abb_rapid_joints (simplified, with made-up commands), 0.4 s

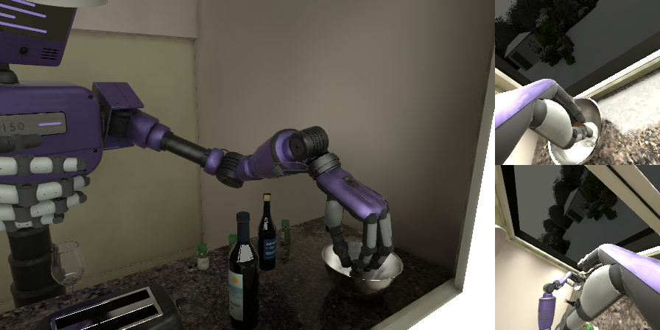R joints 44 37 -25 130 64 -49 101, 668 -46 407, -7 100 -1, 99 6 -15, 168, tips 26 -18 216, 37 182 218, 7 183 219, -22 184 213, -49 181 180. L joints 62 38 -31 78 42 -74 14, 1007 515 87, 9 0 -100, -100 3 -9, 14, tips 27 -58 217, 37 -93 218, 7 -103 220, -22 -94 213, -48 -98 191. Torso joints 353. Camera 1329 -195 525, -68 69 -24, 71 70 -1
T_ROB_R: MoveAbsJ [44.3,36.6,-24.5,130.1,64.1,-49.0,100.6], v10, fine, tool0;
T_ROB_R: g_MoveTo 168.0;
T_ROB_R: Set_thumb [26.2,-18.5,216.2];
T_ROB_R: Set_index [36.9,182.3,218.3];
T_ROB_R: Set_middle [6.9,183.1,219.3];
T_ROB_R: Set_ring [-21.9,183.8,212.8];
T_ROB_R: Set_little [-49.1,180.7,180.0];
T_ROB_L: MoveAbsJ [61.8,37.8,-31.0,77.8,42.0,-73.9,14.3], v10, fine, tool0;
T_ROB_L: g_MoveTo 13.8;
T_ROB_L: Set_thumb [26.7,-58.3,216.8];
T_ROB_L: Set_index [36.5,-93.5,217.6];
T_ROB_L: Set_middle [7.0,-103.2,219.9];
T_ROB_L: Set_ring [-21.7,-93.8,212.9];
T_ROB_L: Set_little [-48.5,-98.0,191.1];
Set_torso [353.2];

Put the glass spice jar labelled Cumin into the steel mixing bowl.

T_ROB_L: MoveAbsJ [62.0,37.8,-30.9,77.8,42.1,-74.2,14.3], v10, fine, tool0;
T_ROB_L: g_MoveTo 19.0;
T_ROB_L: Set_thumb [26.6,-55.3,217.2];
T_ROB_L: Set_index [36.6,-96.5,217.9];
T_ROB_L: Set_middle [7.5,-106.9,220.4];
T_ROB_L: Set_ring [-21.7,-96.8,212.9];
T_ROB_L: Set_little [-48.5,-101.0,191.1];
